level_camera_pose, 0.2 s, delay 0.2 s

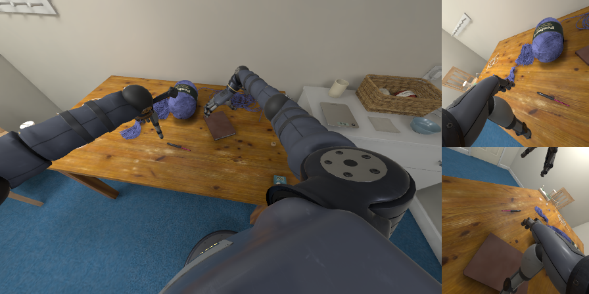R 3 538 626, -2 100 -1, -93 -2 -37, 96, tips 15 -36 106, 21 130 107, 4 130 109, -13 131 104, -31 125 83. L -264 428 421, 0 100 0, 58 0 -81, 96, tips 15 12 123, 21 -106 124, 4 -106 125, -13 -107 122, -28 -104 102. Head -35 53. Camera 664, 0 80 60, 100 0 0
R501635406498600499407498463096t500500500i500500500m500500500r500500500l500500500 L434607355500600500558500419096t500500500i500500500m500500500r500500500l500500500 E500500

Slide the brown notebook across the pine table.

R501644406m500499500 L434617355
